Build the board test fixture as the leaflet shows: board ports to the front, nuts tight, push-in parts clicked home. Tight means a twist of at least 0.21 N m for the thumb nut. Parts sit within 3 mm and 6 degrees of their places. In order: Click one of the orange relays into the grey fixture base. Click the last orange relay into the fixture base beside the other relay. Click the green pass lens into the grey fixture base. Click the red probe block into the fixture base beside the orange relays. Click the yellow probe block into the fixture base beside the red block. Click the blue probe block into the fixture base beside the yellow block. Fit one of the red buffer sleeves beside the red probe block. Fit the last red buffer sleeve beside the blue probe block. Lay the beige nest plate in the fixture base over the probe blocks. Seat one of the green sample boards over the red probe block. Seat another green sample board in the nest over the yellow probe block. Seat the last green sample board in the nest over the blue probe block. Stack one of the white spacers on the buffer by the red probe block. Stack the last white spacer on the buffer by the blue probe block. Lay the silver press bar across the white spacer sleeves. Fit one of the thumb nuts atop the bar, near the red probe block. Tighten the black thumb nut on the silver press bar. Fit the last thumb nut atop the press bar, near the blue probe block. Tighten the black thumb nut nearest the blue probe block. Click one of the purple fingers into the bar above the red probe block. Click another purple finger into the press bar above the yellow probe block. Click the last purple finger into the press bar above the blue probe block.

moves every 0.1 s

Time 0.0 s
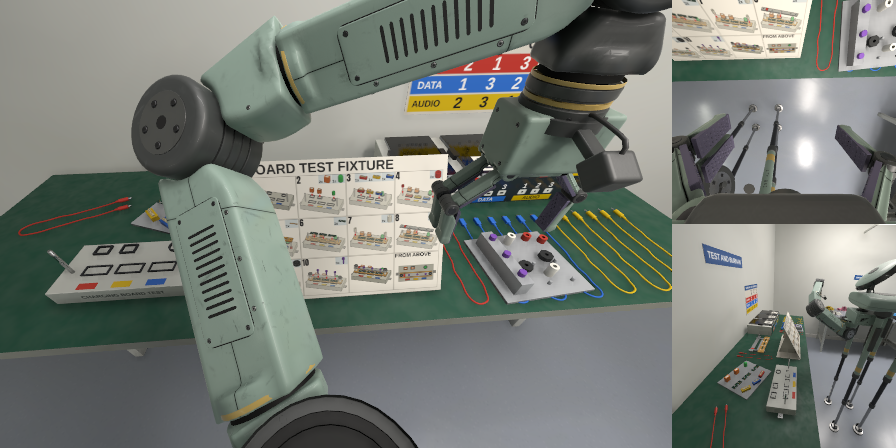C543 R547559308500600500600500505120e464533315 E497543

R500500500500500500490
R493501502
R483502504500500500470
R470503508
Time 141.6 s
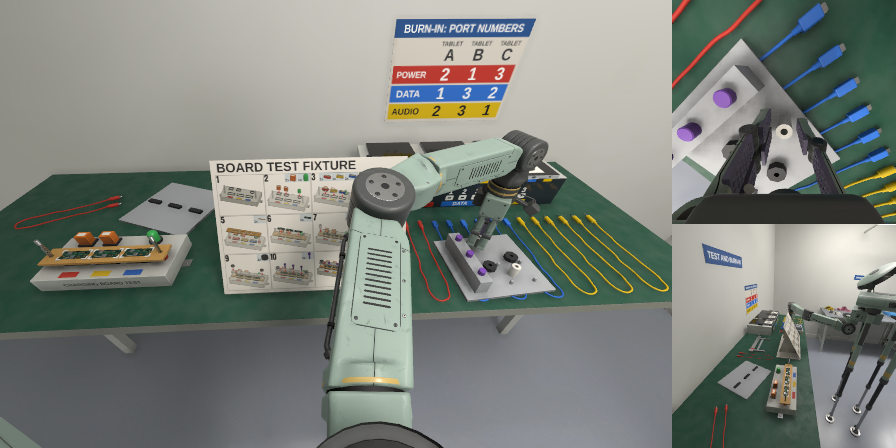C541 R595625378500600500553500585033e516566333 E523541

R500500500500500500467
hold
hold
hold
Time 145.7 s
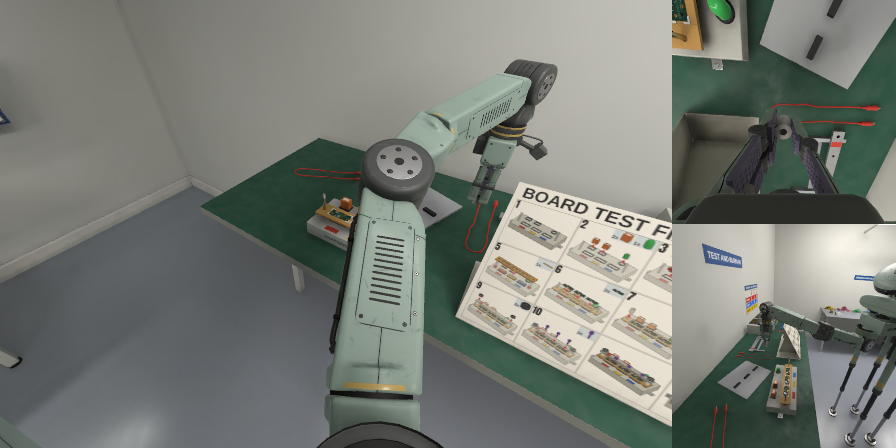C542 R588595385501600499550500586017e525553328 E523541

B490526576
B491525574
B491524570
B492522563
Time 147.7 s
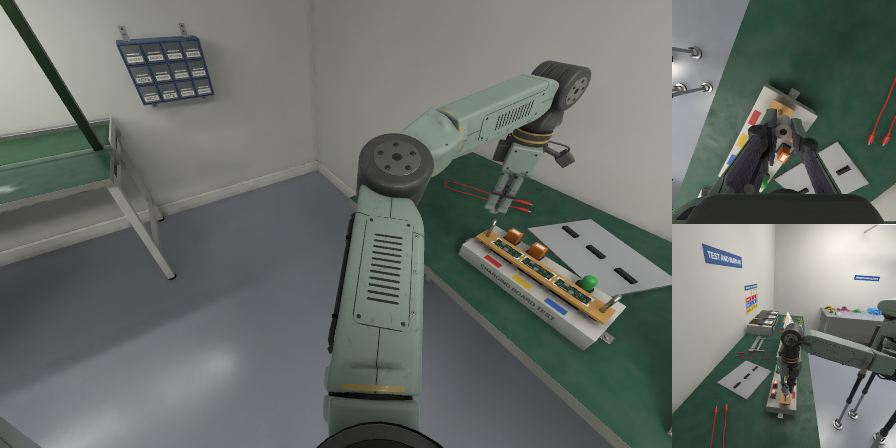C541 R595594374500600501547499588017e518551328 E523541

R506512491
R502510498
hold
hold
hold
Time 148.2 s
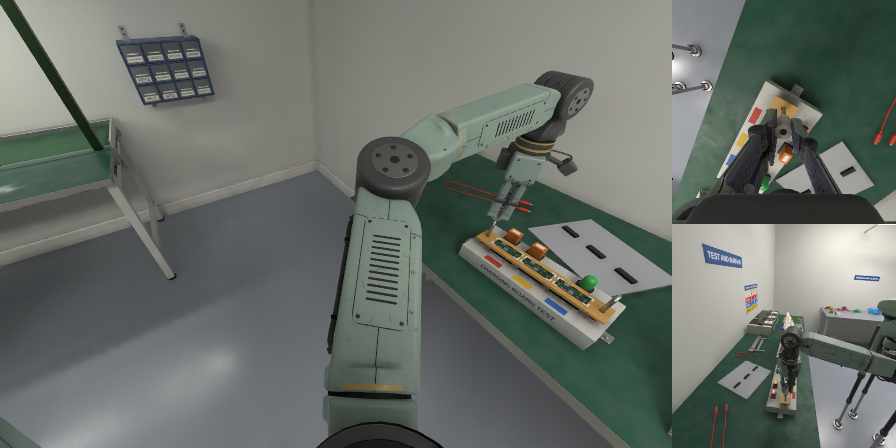C541 R596597373500600500547500588017e518552329 E523541

hold
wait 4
R501500499
hold
hold
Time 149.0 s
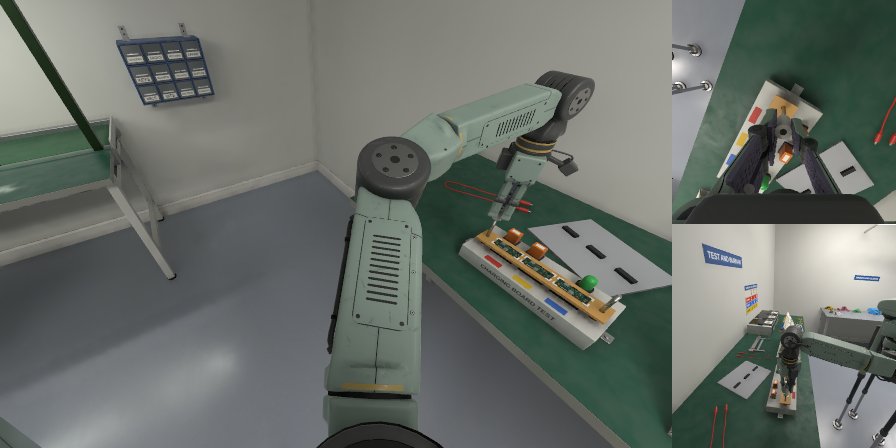C541 R596597373500600500547500588017e518552329 E523541

hold
R500503500
R500507500
R500509500
R500510500
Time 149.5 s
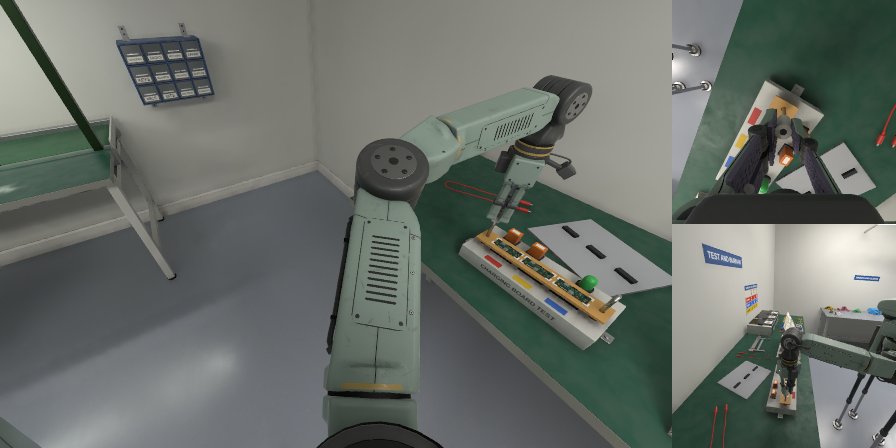C541 R596599372500600500547500588017e518553329 E523541

R500516500
R499522500
R499524500
R500523500
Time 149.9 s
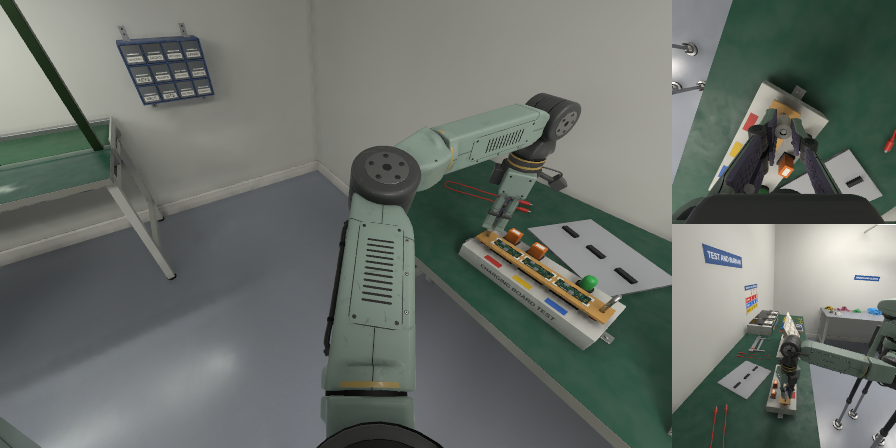C541 R596607373501600500547499588017e516556331 E523541

R500516500
R500509500
R500504500
hold
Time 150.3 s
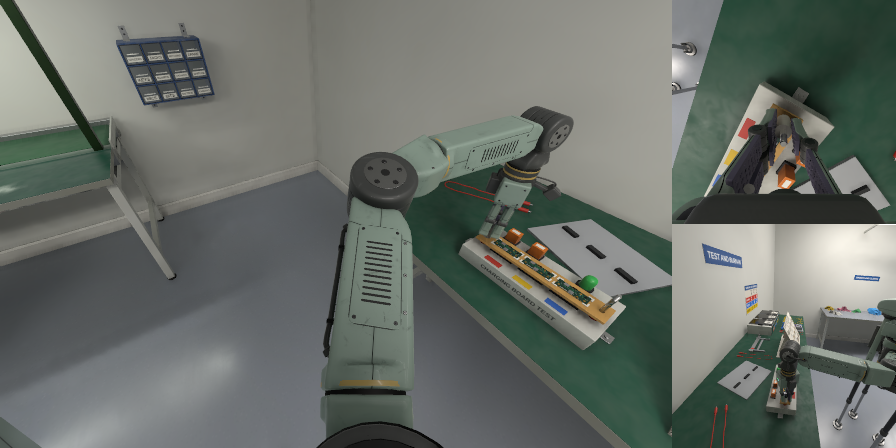C541 R596612373500600500547500588017e516559331 E523541

hold
R500501500500500500510
hold
hold
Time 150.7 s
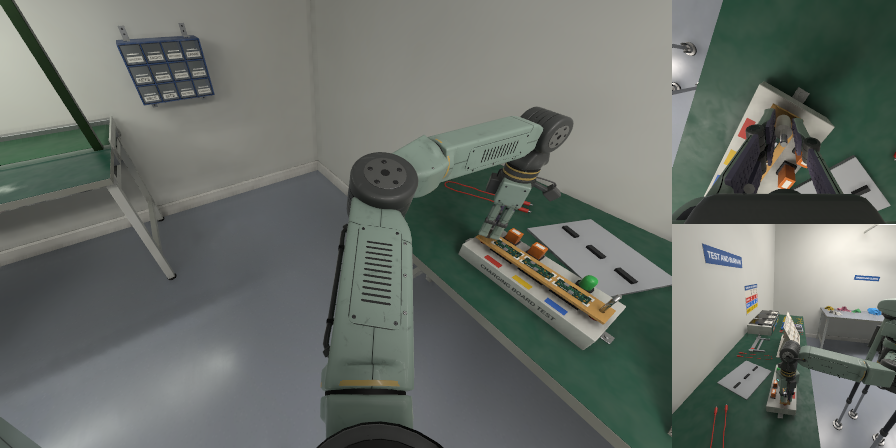C541 R596612373500600500547500588025e516559331 E523541

hold
hold
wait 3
R500490500
R500479500
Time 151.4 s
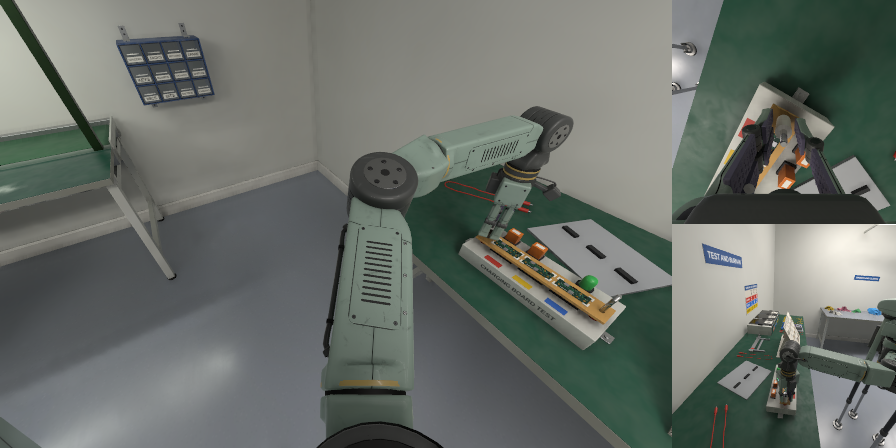C541 R596611373500600500547500588028e516558331 E523541

R500470500
R500467500500501500500
R500464504500506500500
R501462509500511500504
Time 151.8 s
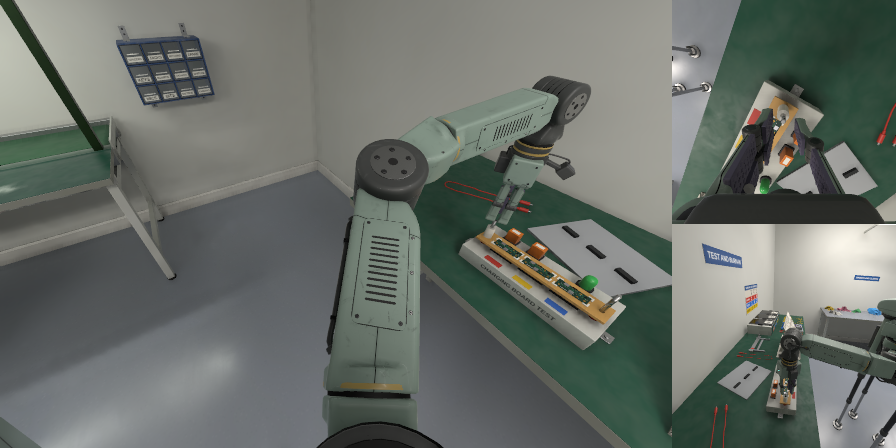C541 R596597373501600500550500587028e518552329 E523541

R501464512500515500500
R501469512500517500505
R501478510500514500500
R501485507500509500500
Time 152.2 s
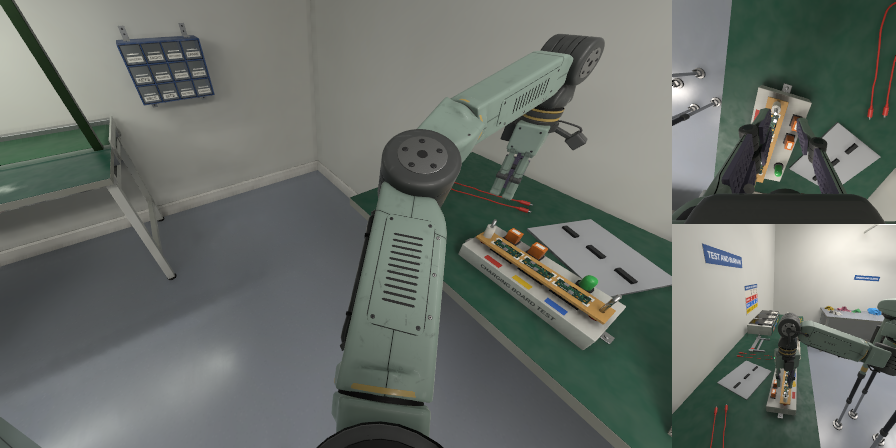C541 R596584378501600499568500574033e527548326 E523541

R501493504500504501500
hold
hold
R499500500501500500500
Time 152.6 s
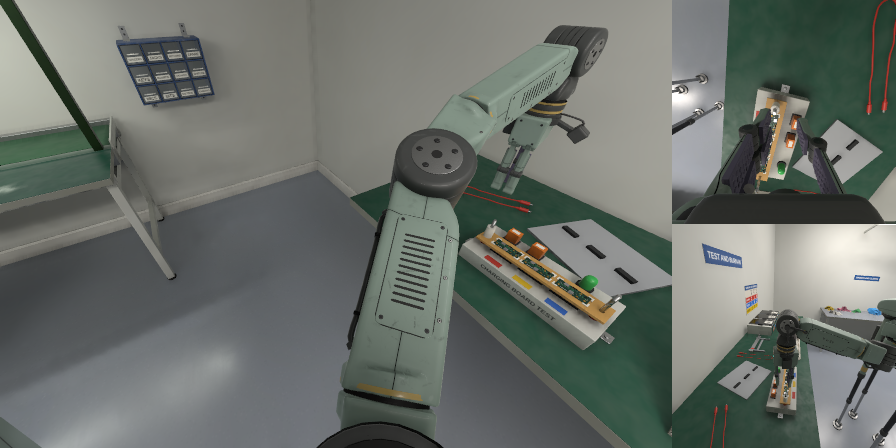C541 R596582379500600499570500571033e529548325 E523541

hold
R500500500
hold
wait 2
R501500499
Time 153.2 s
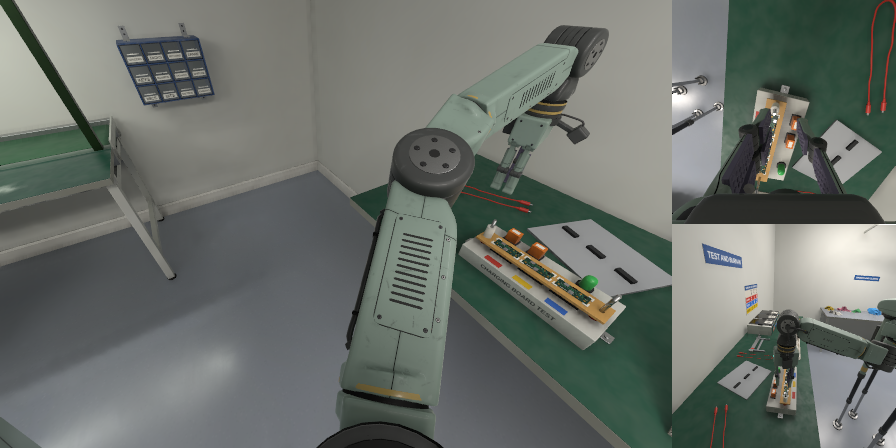C541 R596582379500600500570500571033e529548325 E523541

hold
hold
hold
B500499499
B500497495
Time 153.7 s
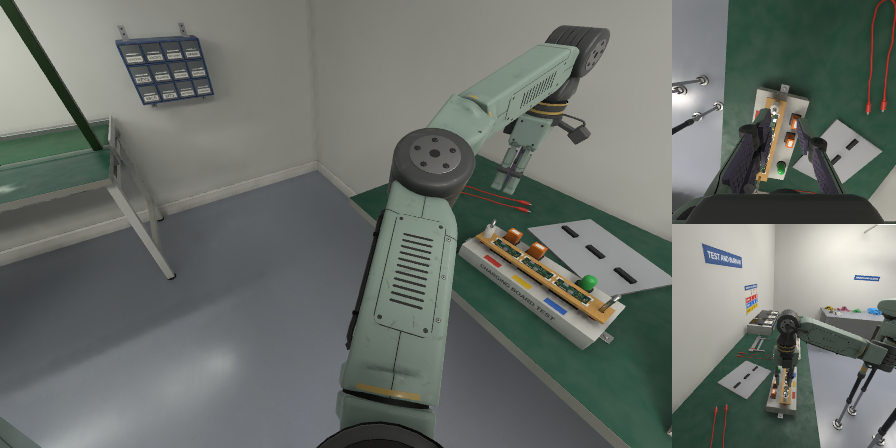C541 R597582379500600500570500571033e529548325 E523541

R500501500 B501494488
B502489479
B503484470
B503479461
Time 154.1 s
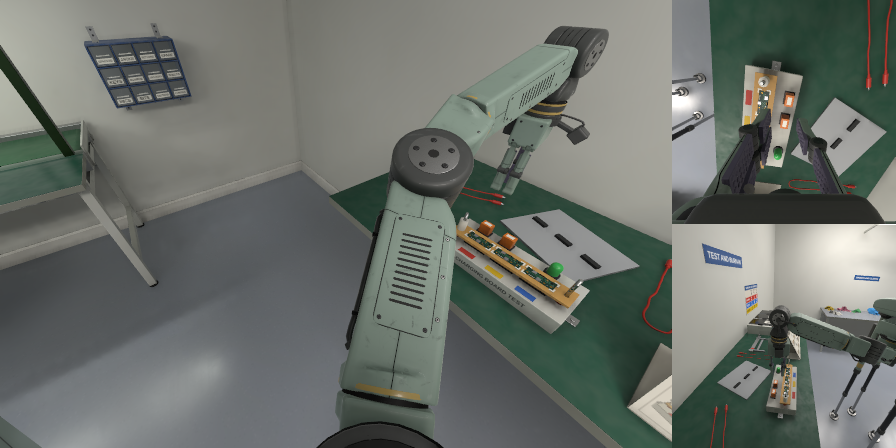C542 R596582379501600500570500571033e526548326 E523541

B503474452
B503471446
B504467439
B504465434
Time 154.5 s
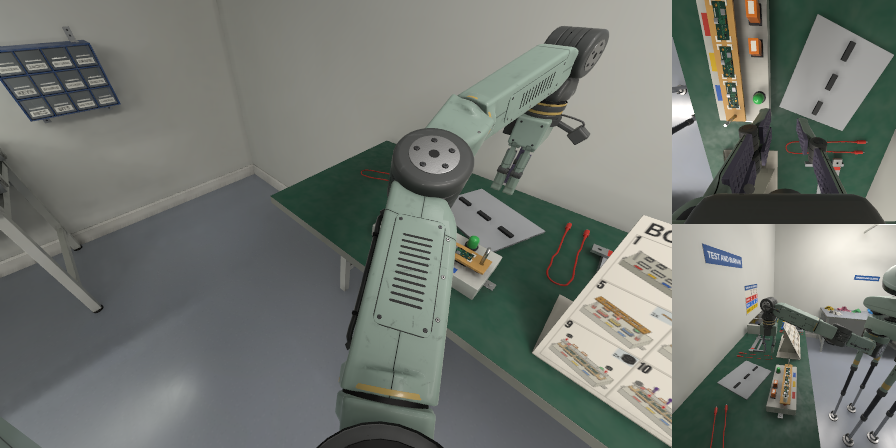C541 R596582379500600500570500571033e524548326 E523541

B504462429
B504460424
B505458421
B505457420
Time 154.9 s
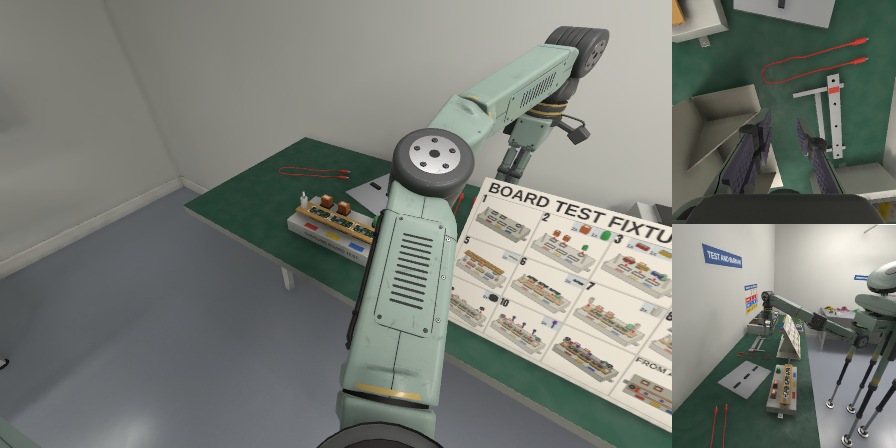C541 R596582379500600500570500571033e522548327 E523541

B504456419
B504457419
B504458421
B504459423
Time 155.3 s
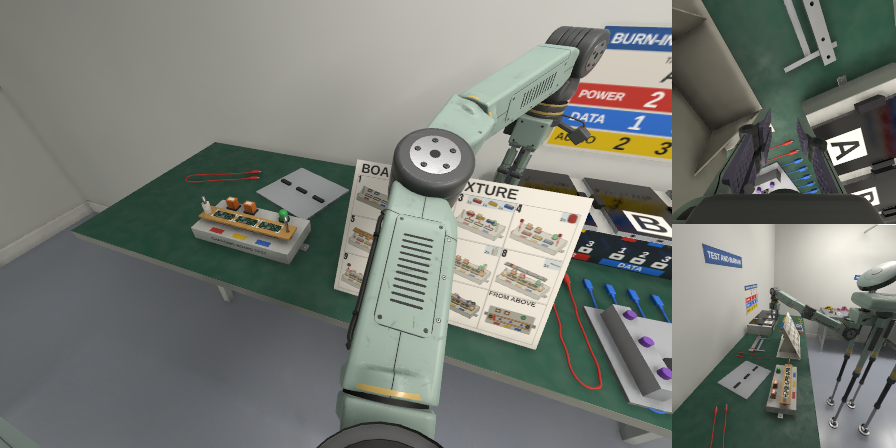C542 R596582379500600500570500571033e523548327 E523541

B504459424
R501499499 B504462429
B504465434
B504469441
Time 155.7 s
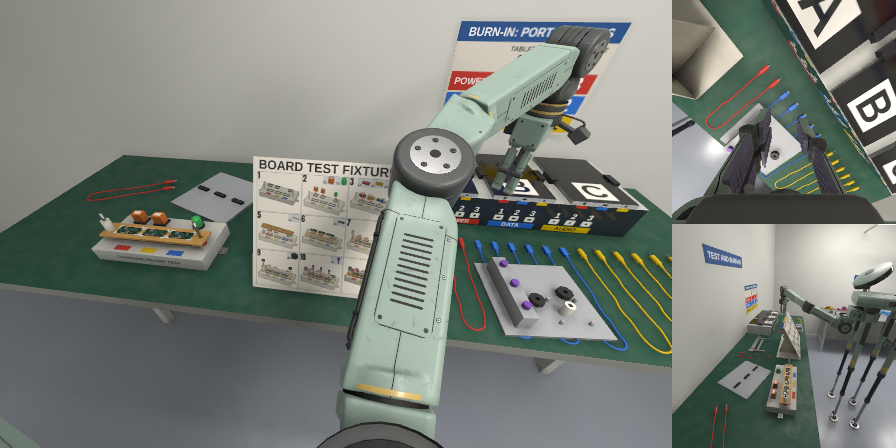C541 R596582379500600500570500571033e524548326 E523541

B504471446
B503475454
B503480463
B502485470
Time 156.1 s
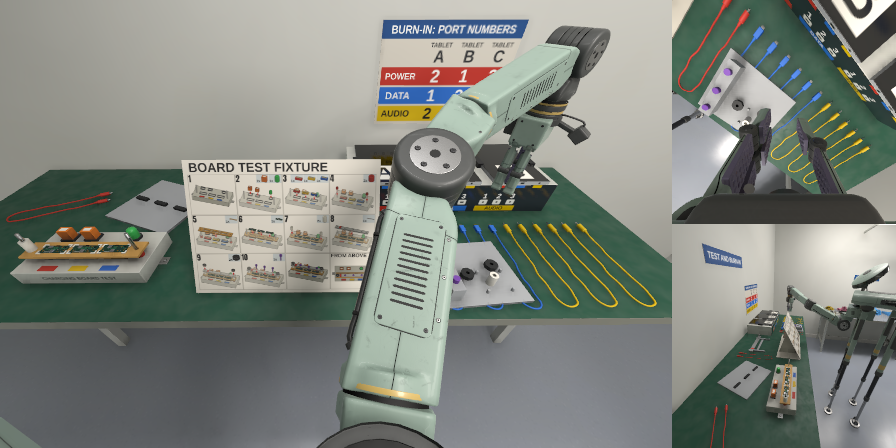C541 R596582379500600500570500571033e527548326 E523541

B502489479
B501494489
hold
hold
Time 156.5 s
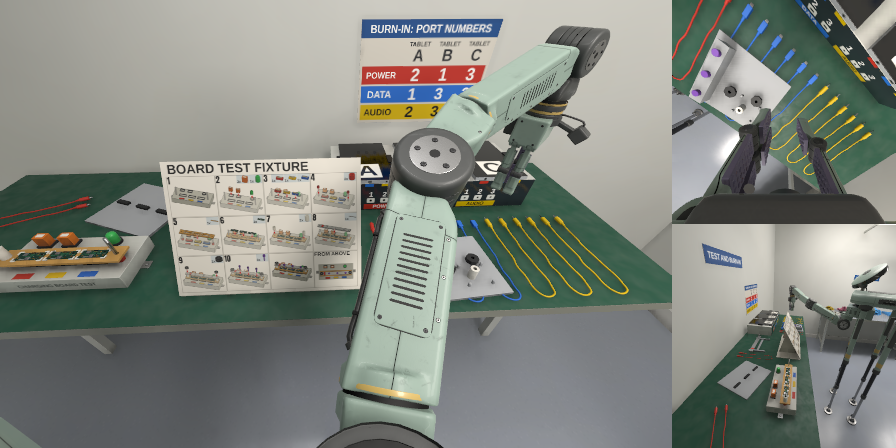C541 R596582379500600500570500571033e529548325 E523541

R496507494500501500500
R494516487500502500500
R489525480500503500500
R486530475500503500500
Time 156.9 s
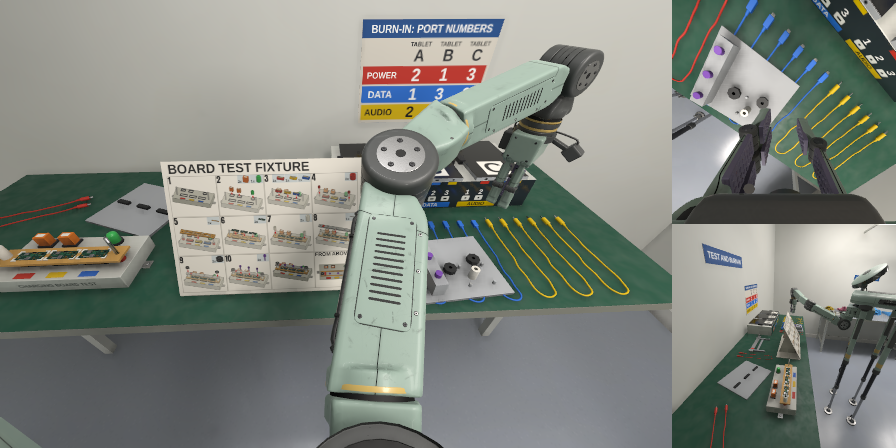C541 R593590373500600501573500569033e520549328 E523541

R485535471500503500500
R485535471499504500500
R485535471499504500500
R485535472499504500500
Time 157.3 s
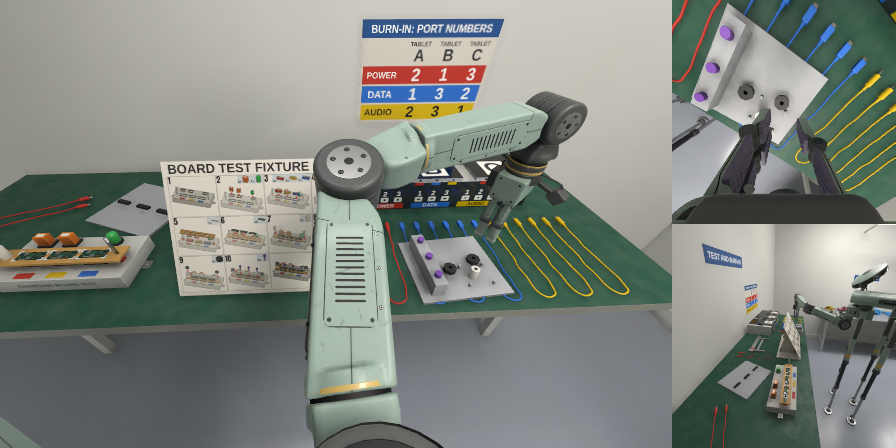C541 R587605360500600501576499565033e504553330 E523541

R486533473499503500500
R488529476499503500500
R491522482
R494514488499502500500
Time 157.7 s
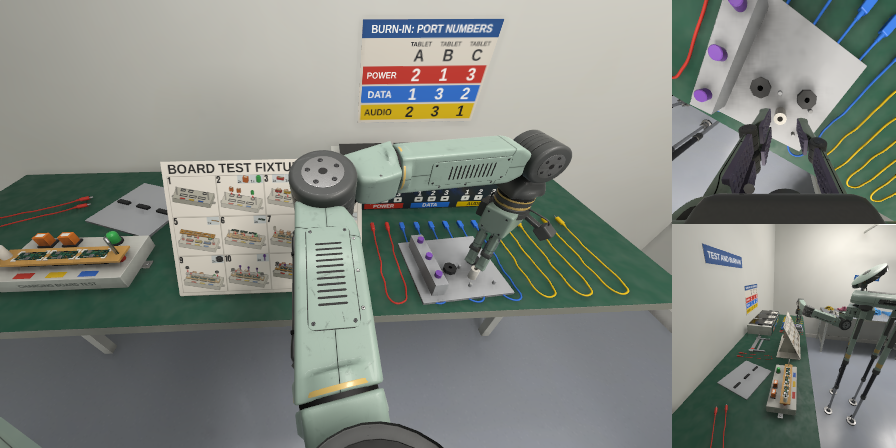C541 R582616351500600501578500562033e495558331 E523541

R496507494
hold
hold
hold
hold
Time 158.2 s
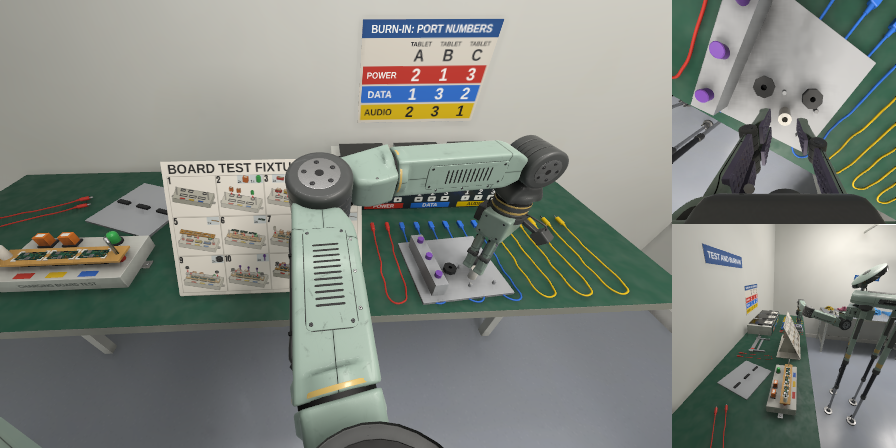C541 R582617350500600500579500561033e493559331 E523541

R501509500
R501519500
R501522500
R500518500
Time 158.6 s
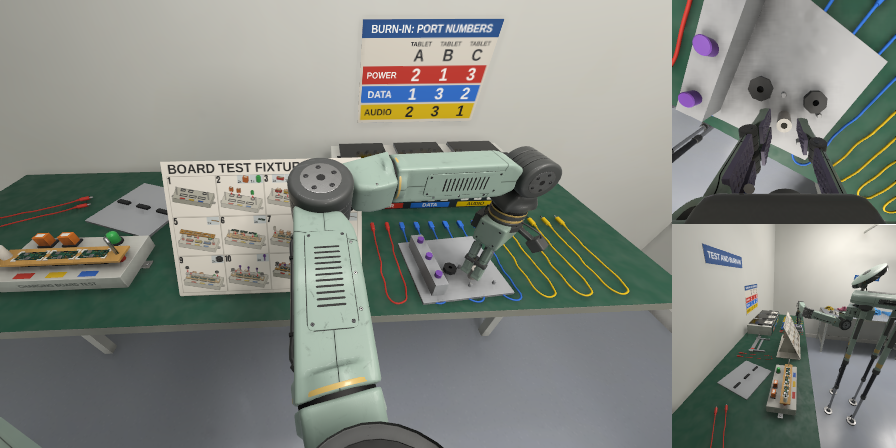C541 R582623350500600500579500561033e494561331 E523541

R500510500
hold
hold
R500499500500500500467
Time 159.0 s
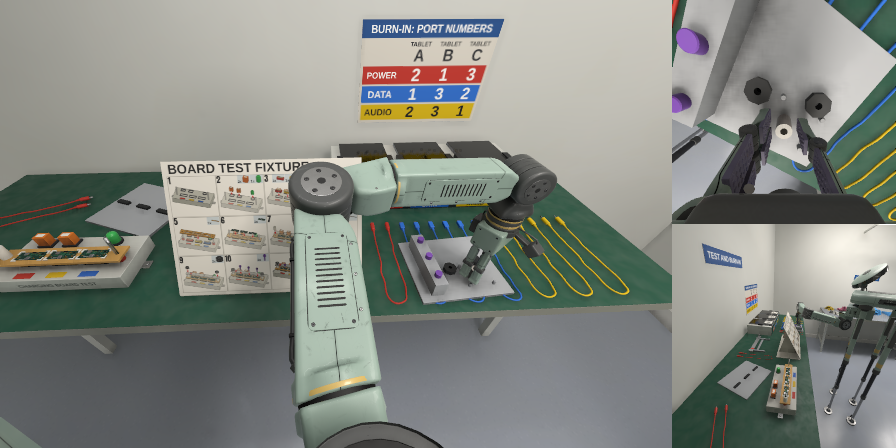C541 R582625350500600500579500561033e494563332 E523541

hold
hold
hold
hold
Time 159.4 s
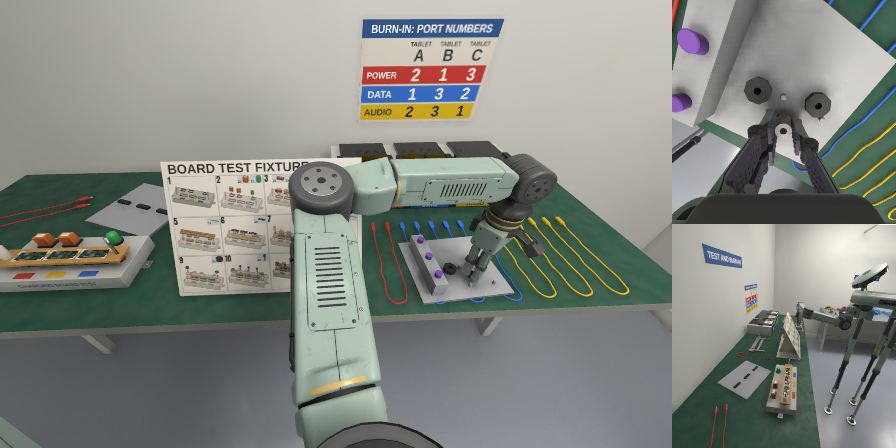C541 R582625350500600500579500561018e494563332 E523541

hold
hold
hold
hold
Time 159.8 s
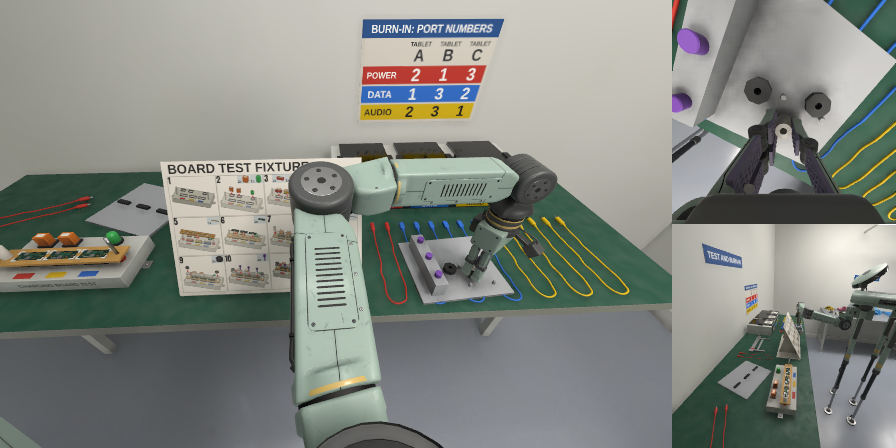C541 R582625350500600500579500561017e494563332 E523541

hold
R500489500
R499477498
R497467491
